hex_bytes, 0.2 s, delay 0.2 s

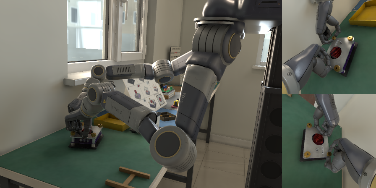R -227 344 924, 0 100 0, -54 0 -84, 8, tips 17 32 105, 20 63 108, 7 45 70, -10 42 62, -22 40 56. L -205 348 820, -9 99 8, 73 12 -68, 0, tips 17 -41 104, 20 -51 106, 7 -45 63, -10 -43 56, -22 -42 51. Base. Camera 386, 1 21 98, 100 -5 0

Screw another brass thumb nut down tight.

800800800800800800FFF8278407F47D77CB7E7800800800800800800800800800800800800800800800FFF800800800800800800800800800800800800800800800800800800
